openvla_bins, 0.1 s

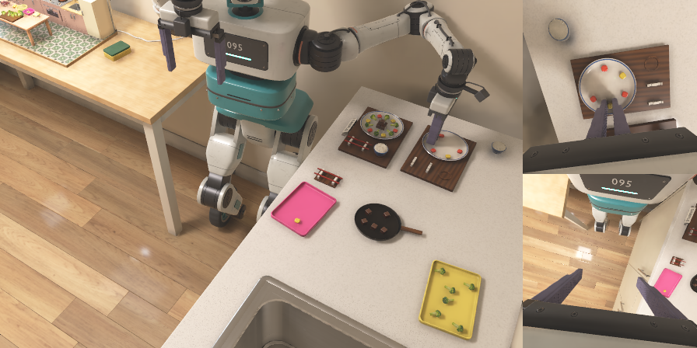R -162 -254 1214, 0 68 73, 92 29 -28, 128. L 493 -104 1412, 1 69 73, -54 61 -58, 13. Base. Camera 991, 0 -68 -73

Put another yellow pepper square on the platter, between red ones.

128 128 128 128 128 128 255 128 128 128 128 128 128 55 128 128 128
